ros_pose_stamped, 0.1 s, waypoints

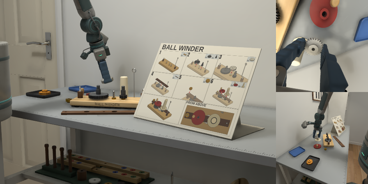R 640 -164 95, 31 -7 -95, 71 68 18, 49. Base. Camera -915 -1293 367, 84 52 -18, 52 -85 -1
pose: {position: {x: 0.6400, y: -0.1642, z: 0.0950}, orientation: {x: 0.400, y: 0.902, z: 0.032, w: 0.158}}
gripper: {position: 0.0490}
base: {forward: 0.0000, left: 0.0000, turn_left: 0.000}

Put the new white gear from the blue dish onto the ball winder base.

pose: {position: {x: 0.5791, y: -0.2369, z: 0.1050}, orientation: {x: 0.521, y: 0.849, z: 0.027, w: 0.077}}
gripper: {position: 0.0397}
base: {forward: 0.0005, left: 0.0009, turn_left: 0.000}
